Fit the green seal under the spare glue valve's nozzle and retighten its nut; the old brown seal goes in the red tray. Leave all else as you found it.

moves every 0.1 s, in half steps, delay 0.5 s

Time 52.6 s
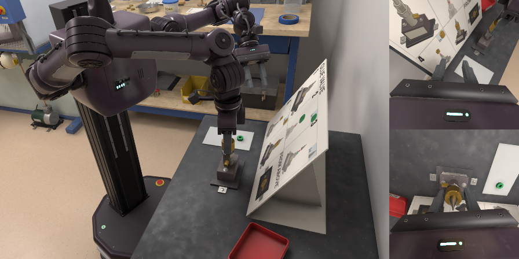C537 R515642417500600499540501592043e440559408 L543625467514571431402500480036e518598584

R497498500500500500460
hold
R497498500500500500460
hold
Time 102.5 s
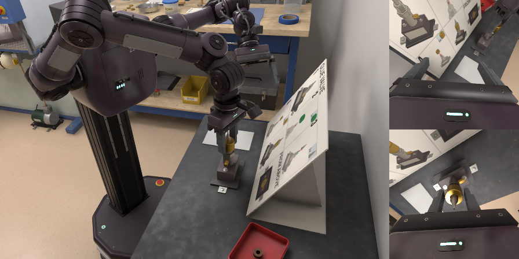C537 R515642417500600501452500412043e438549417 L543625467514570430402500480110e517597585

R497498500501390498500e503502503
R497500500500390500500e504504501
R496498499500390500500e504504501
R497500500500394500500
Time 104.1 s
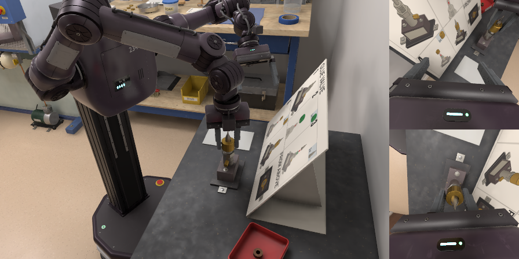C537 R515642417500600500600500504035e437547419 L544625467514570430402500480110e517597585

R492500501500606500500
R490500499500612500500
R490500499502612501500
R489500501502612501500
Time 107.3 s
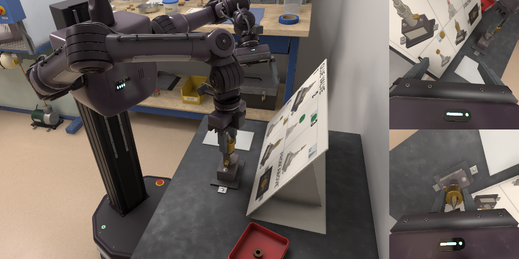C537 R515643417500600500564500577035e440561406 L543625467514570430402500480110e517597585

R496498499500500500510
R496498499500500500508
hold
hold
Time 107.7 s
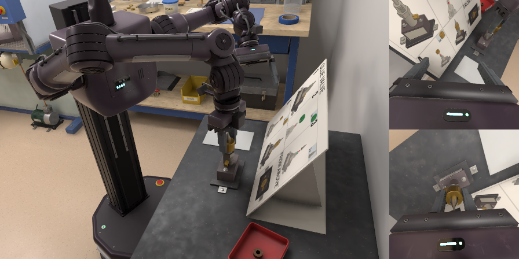C537 R515643417500600500564500577035e440561407 L543625467514570430402500480110e517597585

hold
R496500502501472498500
R495500503501428498500
R494498500500400500500e497478519
R496498499500390500500
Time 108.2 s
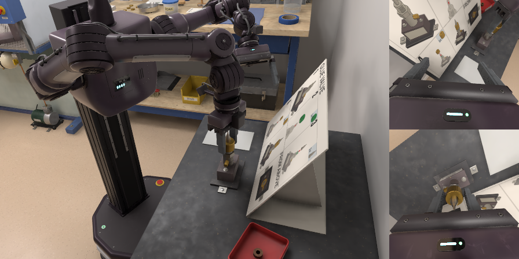C537 R515643416500600499564500577043e440561406 L543625467514570430402500480110e517597585

R496498502500390500500
R496500502500390500500
R497498500498390499500e498474527
R496498499498390499500
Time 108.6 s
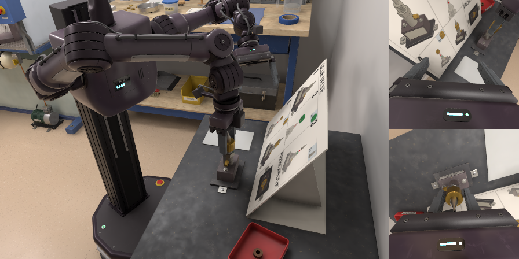C537 R514643417501600500533499594043e439558408 L543625467514570430402500480110e517597585

R496498499500390500500
R497498500500390500500
R497498500501390498500e502496510
R497498500501390498500e504506498
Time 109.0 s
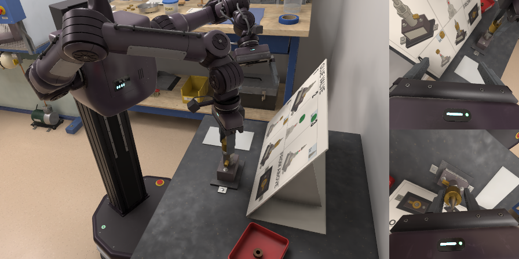C537 R514643417500600501443500582043e438553412 L543625467514570430402500480110e517597585

R497500500501392498500e504506501
R497498500498390499500e505502504
R497498500498390499500e504504501
R497498500500390500500e505502504
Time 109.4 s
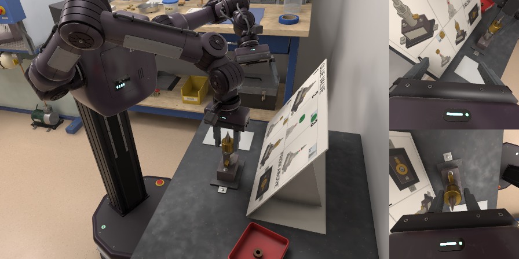C537 R514643417500600501401500512043e438549416 L543625467514570430402500480110e517597585

R497498500500390500500e503502505
R497498500501390498500e503502503
R496500499501390498500e504504498
R497498497498390499500e504504501
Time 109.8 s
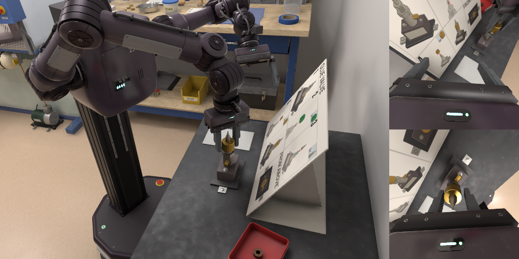C537 R514643417500600500424500434043e438549416 L543625467514570430402500480110e517597585

R497500500498392499500e505504504
R497500500500390500500e505504504
R496498499500390500500e504504501
R497498500500390500500e504502501
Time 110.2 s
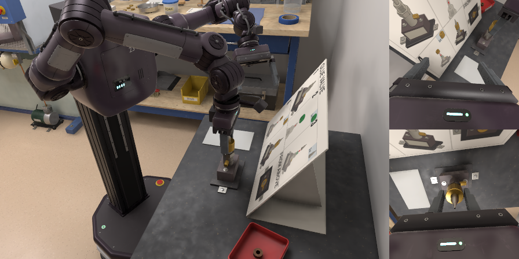C537 R514643417500600501488501401043e438549417 L543625467514570430402500480110e517597585

R497498500500390500500e504502501
R497500500500390500500
R497500500500420500500
R497498500500464500500
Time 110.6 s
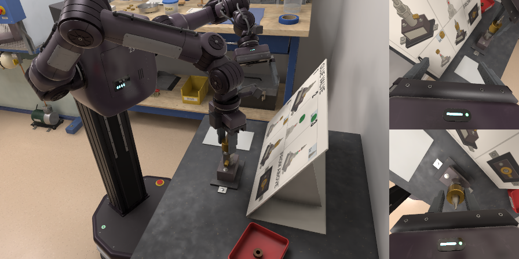C537 R514643417500600500566500424043e438549417 L543625467514570430402500480110e517597585

hold
R496498499501500498460
R496498499501500498460
R497498500500500500460
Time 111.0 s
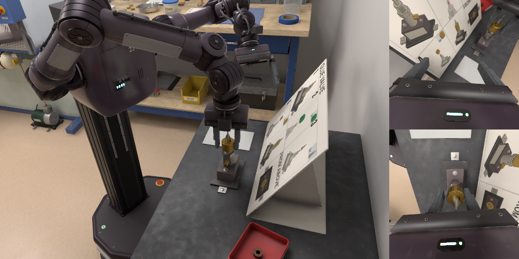C537 R514643417500600500600500500043e437547419 L543625467514570430402500480110e517597585

hold
R490500502500502500465
hold
hold
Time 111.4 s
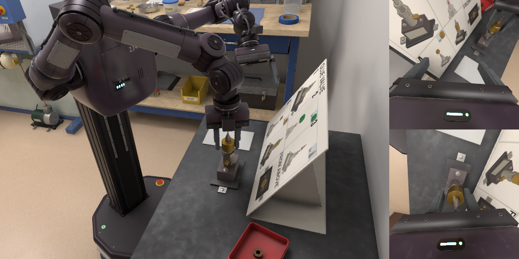C537 R514643417500600500600500504043e437547418 L543625467514570430402500480110e517597585

R492498501500530500500e506514490
R492500501500574500500
R492500501500602500500
R490500502500610500500
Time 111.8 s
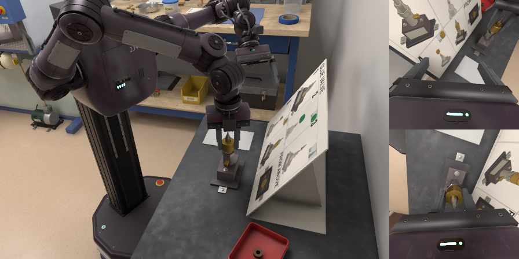C537 R515643416500600500600500503035e437547419 L544625467514570430402500480110e517597585

R490500502502612501500
R490500502502612501500
R490500502502612501500
R490500502502612501500
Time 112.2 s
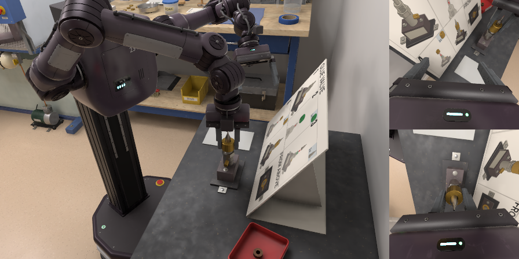C537 R515643416500600500591500459035e438550415 L544625467514570430402500480110e517597585

R490500502502612501500e509522489
R490500502502612501500e507512495
R489500504502614501500e504506498
R489500504502614501500e503504503
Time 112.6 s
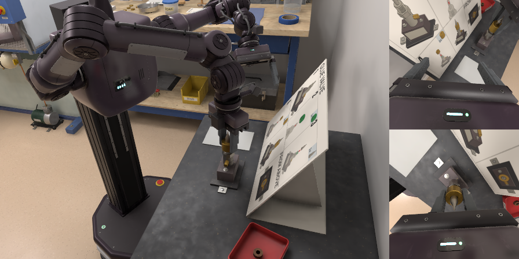C537 R515643416500600500540500408035e439556410 L544625467514570430402500480110e517597585

R489500504502612501500e503504503
R489500504503610500500e503504500
R489500504503610500500e503502500
R489500504503612500500e503504500
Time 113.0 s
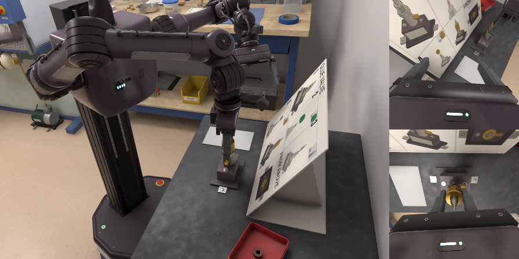C537 R515643416500600500449500414035e440558408 L544625467514570430402500480110e517597585

R491500505502612501500e503504500
R491500505502612501500e504508498
R492500504503612500500e504506498
R492500504502612501500e502504501
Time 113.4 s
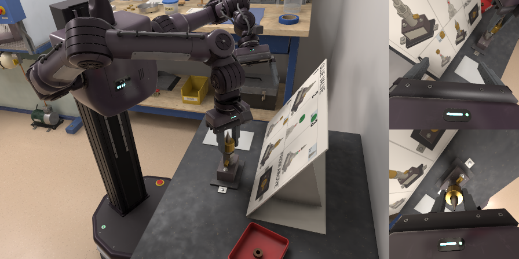C537 R515643416500600500402500480035e440558408 L544625467514570430402500480110e517597585

R492500504502612501500e504506501
R492500504502612501500e503506500
R492500504502612501500e503502503
R492500504502612501500e503502503
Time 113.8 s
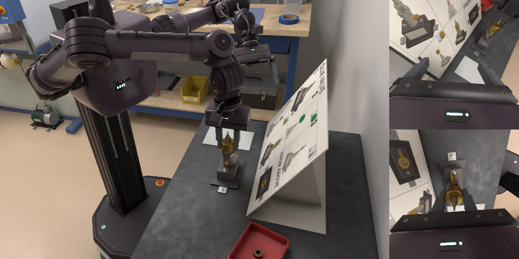C537 R515643416500600500419500559035e440558408 L543625467514570430402500480110e517597585

R492500504502612501500e503506500
R492500504503612500500e506516492
R492500504503582500500
R490500502503538500500
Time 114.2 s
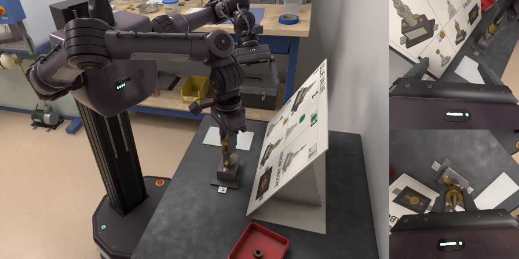C537 R515643416501600500480500598035e440558408 L543625467514570430402500480110e517597585

hold
hold
R494498500500500500500
hold
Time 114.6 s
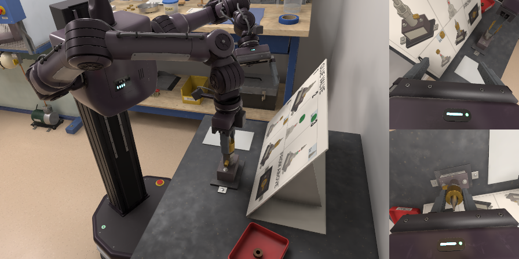C537 R515643416500600500557500582035e440560407 L544625467514570430402500480110e517597585

hold
hold
R497498500
hold
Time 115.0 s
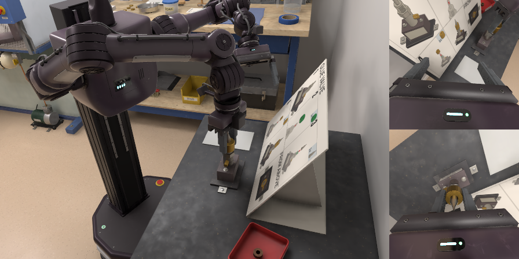C537 R515643416500600500564500577035e440560407 L544625467514570430402500480110e517597585

hold
hold
R497498500500500500510
R497498500500500500508
hold
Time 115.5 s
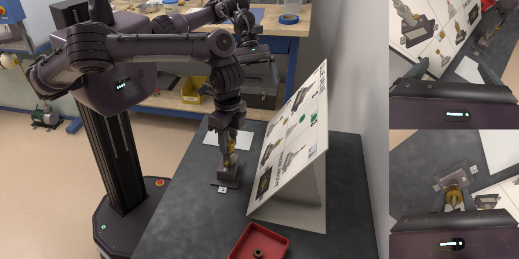C537 R515643416500600500564500577035e441561407 L543625467514570430402500480110e517597585

hold
hold
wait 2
R494500500501468498500
R492500501501422498500
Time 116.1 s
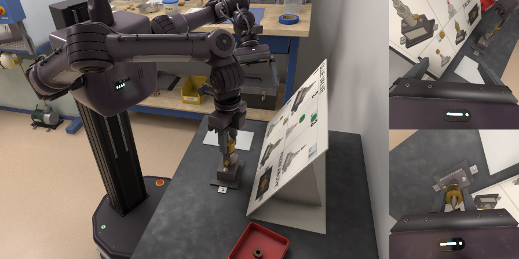C537 R515643416500600500564500577041e441561407 L543625467514570430402500480110e517597585

R492498501500396500500e496478517
R494498500500392500500
R497498503500390500500
R497498500500390500500e499476526
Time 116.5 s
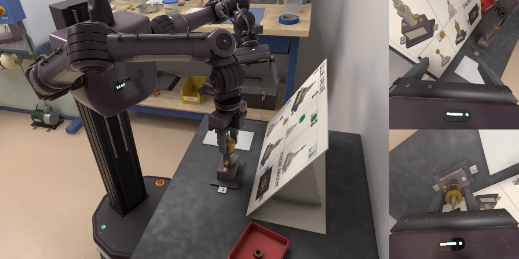C537 R515643417500600500556500583043e440560407 L543625467514570430402500480110e517597585

R496498499500390500500
R496498499498390499500
R497498500500392497500
R497498500501392498500
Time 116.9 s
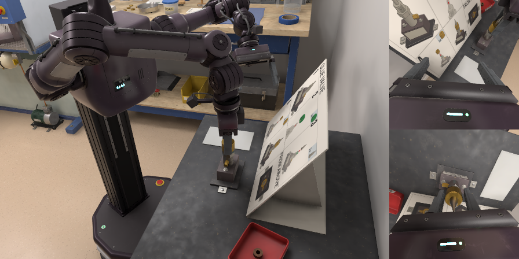C537 R514643417500600501479500598043e439555410 L543625467514570430402500480110e517597585

R497500500500390500500e504498511
R497500500498390499500e506504502
R497498500500390500500e506506500
R497498500500390500500e504504501
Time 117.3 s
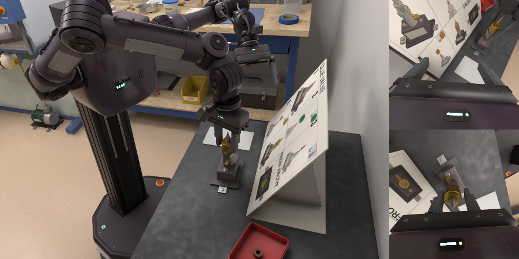C537 R514643417500600500413500550043e438550415 L543625467514570430402500480110e517597585

R497498500501390498500e505502504
R497498500501390498500e503502503
R496498499498390499500e504504501
R496500499498390499500e506506500
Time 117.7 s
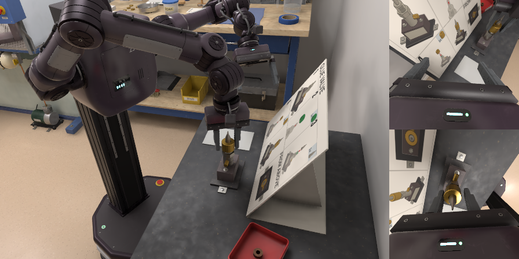C537 R514643417499600501409500459043e438549416 L543625467514570430402500480110e517597585

R497498500500392500500e505502504
R497498500500390500500e503502505
R497498500501390498500e503504503
R497500500501390498500e503502503
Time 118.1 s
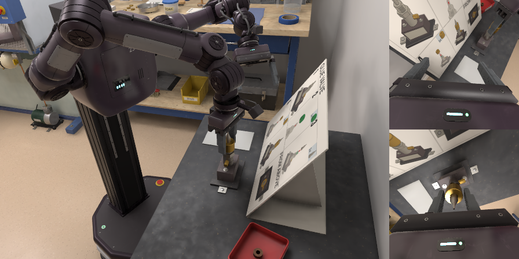C537 R514643417500600500470500405043e438549416 L543625467514570430402500480110e517597585

R497498497498390499500e505502504
R497498500498390499500e506504502
R497498500500390500500e506504500
R497500500500392500500e504502501
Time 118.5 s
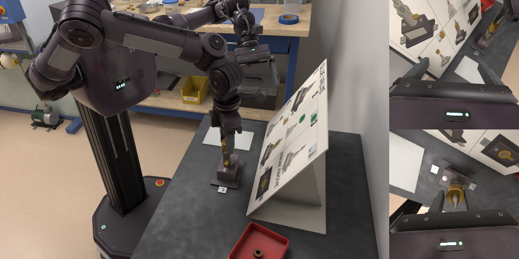C537 R514643417500600500541500409043e438549417 L543625467514570430402500480110e517597585

R497500500500424500500
R496498499500468500500e504506501
hold
R497500500500500500460
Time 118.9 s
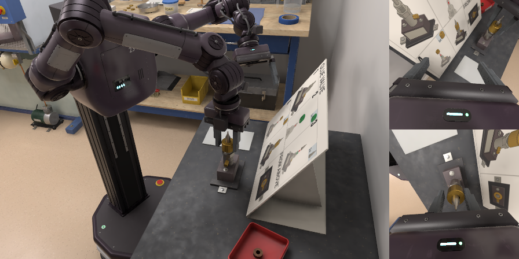C537 R514643417500600500595500469043e437549417 L543625467514570430402500480110e517597585

R497500500500500500460
R497498500500500500460
R497498500
R492498501500502500490
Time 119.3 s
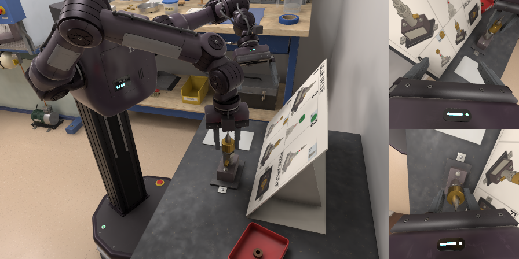C537 R514643417500600500600500503043e437549416 L543625467514570430402500480110e517597585

R492498501500502500490
R492498501500502500490
R492498501500534500500
R492498501500578500500
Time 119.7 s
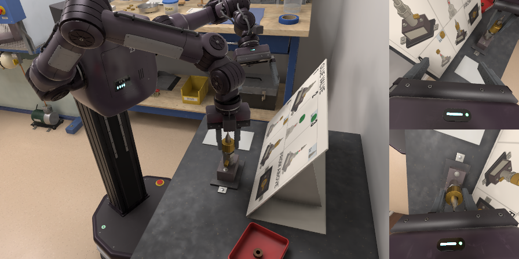C537 R515643417500600500600500503035e438549417 L544625467514570430402500480110e517597585

R492498501500604500500
R490498499500610500500
R490498499500612500500
R489498501502612501500
R489498501502612501500
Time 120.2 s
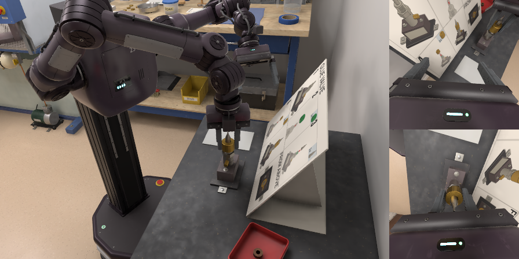C537 R515643417500600500599500485035e438551415 L544625467514570430402500480110e517597585

R489498501502612501500e509520489
R487498503502612501500e505510497
R487498503502612501500e504506501
R489498504502612501500e506502505
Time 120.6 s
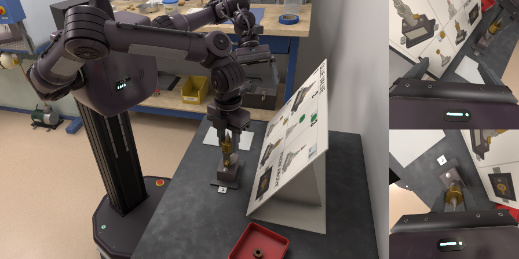C537 R515643417500600500557500418035e439556410 L544625467514570430402500480110e517597585

R490498502502612501500e506502505
R490498502502612501500e507506501
R490498502502612501500e504506501
R490498502502612501500e505504504
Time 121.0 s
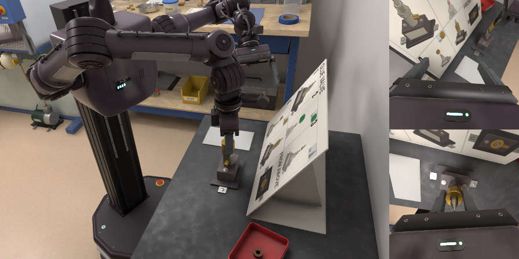C537 R515643416500600500477500403035e440558408 L544625467514570430402500480110e517597585

R490498502503612500500e504504501
R490498502503612500500e503504500
R490498502503612500500e504504501
R490498502503612500500e503500503
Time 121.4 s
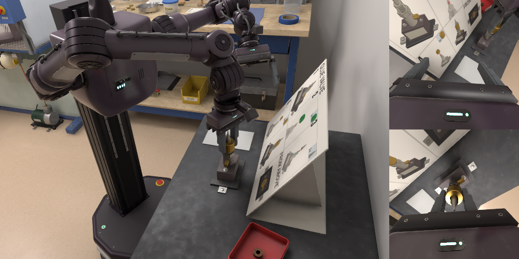C537 R515643416500600500412500452035e440558408 L544625467514570430402500480110e517597585

R490498502503612500500e503502500
R490498502502612501500e504508498
R490498502502612501500e504506501
R490498502502612501500e504504501
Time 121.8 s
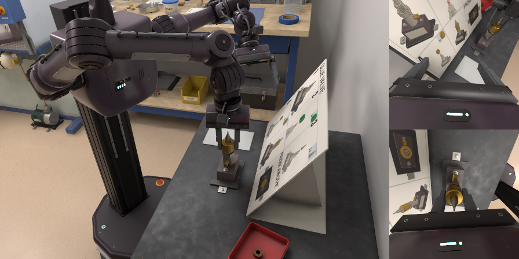C537 R515643416500600500410500543035e440559408 L544625467514570430402500480110e517597585

R490498502502612501500e504506501
R490498502502612501500e504506501
R490498502503610500500e506508500
R490498502503580500500
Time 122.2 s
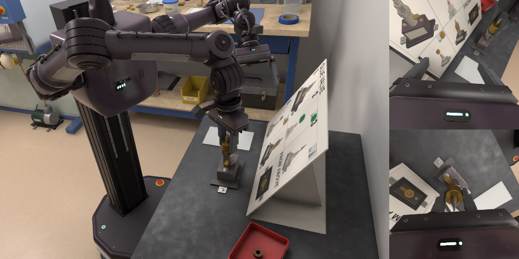C537 R515643416501600500462500592035e440559407 L544625467514570430402500480110e517597585

hold
R490498502502508501500
hold
hold
